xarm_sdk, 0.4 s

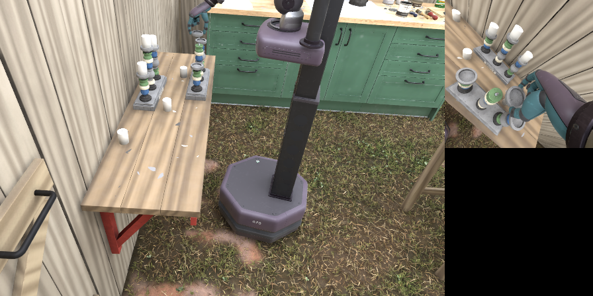R 470 -98 1073, 0 0 -100, 89 45 0, 33, tips 15 16 124, 15 81 125, 7 45 62, -10 43 56, -22 42 51. Base. Camera -2 1367 1625, 16 -75 -64, -97 -25 6
arm.set_servo_cartesian([469.9, -97.6, 1073.3, 179.9, 0.3, 116.7])
arm.set_gripper_position(289)
arm.move_thumb(15.4, 15.8, 124.2)
arm.move_index(14.7, 81.3, 125.3)
arm.move_middle(6.7, 45.4, 62.4)
arm.move_ring(-10.0, 43.4, 55.6)
arm.move_little(-21.8, 41.5, 50.6)
base.move(0.0, 0.0, 0.0)

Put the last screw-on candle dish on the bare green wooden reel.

arm.set_servo_cartesian([464.2, -93.3, 1072.3, 180.1, 0.0, 118.1])
arm.set_gripper_position(155)
arm.move_thumb(16.3, 33.1, 121.3)
arm.move_index(16.2, 63.7, 123.4)
arm.move_middle(6.7, 44.7, 63.2)
arm.move_ring(-10.1, 43.7, 55.5)
arm.move_little(-21.4, 41.5, 50.5)
base.move(0.2, 0.0, 0.0)
